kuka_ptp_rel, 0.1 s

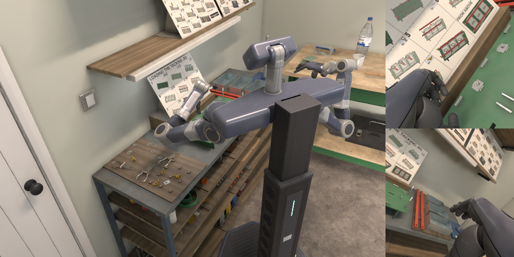R joints 98 55 -23 112 96 -97 -19, 331 -430 311, 47 12 -87, 85 22 48, 96, tips 15 -12 123, 21 106 124, 4 106 125, -13 107 122, -28 104 102. L joints 33 69 -66 103 38 -99 58, 532 138 164, 0 0 -100, -99 -15 0, 20, tips 17 -23 107, 17 -71 108, 6 -43 74, -10 -41 66, -21 -39 59. Torso joints 578. Base. Camera -801 641 1038, 77 -28 -57, -39 -92 -7

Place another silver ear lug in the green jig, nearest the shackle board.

R: PTP_REL {A1 0.10, A2 -0.01, A3 0.09, A4 0.04, A5 0.13, A6 -0.07, A7 0.00}
L: PTP_REL {A1 0.05, A2 0.00, A3 0.02, A4 0.19, A5 0.00, A6 -0.11, A7 0.07}
SET_base({forward -1.3, left 4.2, turn_left 3.29})
